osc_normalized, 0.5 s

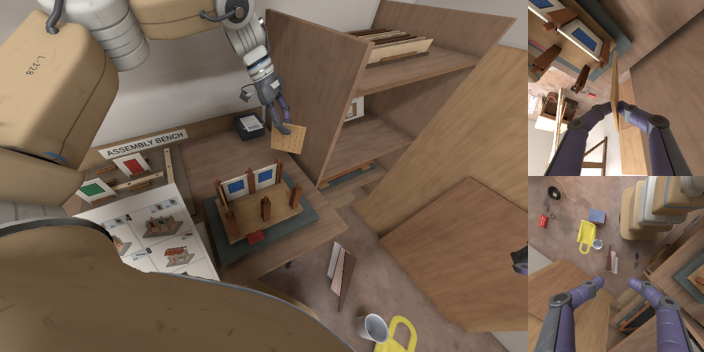R 293 -295 288, -1 0 -100, 1 100 0, 34, tips 0 -25 146, 0 25 147. L 498 150 255, 3 -49 -87, 99 10 -2, 0, tips 0 8 145, 0 -7 146. Base. Head 25 50. Camera 90 32 551, 58 27 -77, 42 -91 0

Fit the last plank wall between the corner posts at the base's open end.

[-0.003, -0.007, -0.001, 0.000, 0.000, 0.000, 0.46, 0.000, 0.000, 0.000, 0.000, 0.000, 0.000, -0.312, -0.181, 0.209, 0.012, 0.026, -0.935, 1.00, 0.000, 0.000, 0.000, 0.000, 0.000, 0.000, 0.000, 0.000, 0.000, 0.000, 0.000]
